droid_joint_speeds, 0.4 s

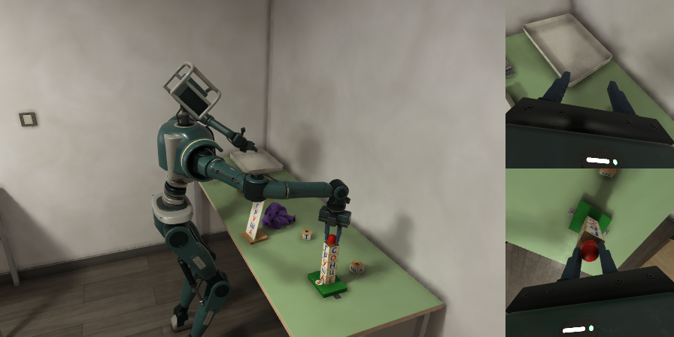R joints 87 73 -91 61 -89 87 -53, 447 -602 226, 0 0 -100, 66 -75 0, 31. L joints 101 66 -125 112 -154 74 110, 524 435 226, 62 53 -57, 66 -75 1, 70. Torso joints 422. Base. Camera -297 -1579 1013, 35 85 -39, 93 -38 2

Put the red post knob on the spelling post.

[0.00, 0.00, 0.00, 0.01, -0.01, 0.01, 0.11, 0.79, 0.00, 0.00, 0.00, 0.00, 0.00, 0.00, 0.00, 0.36, 0.000, 0.000, 0.000, 0.000]
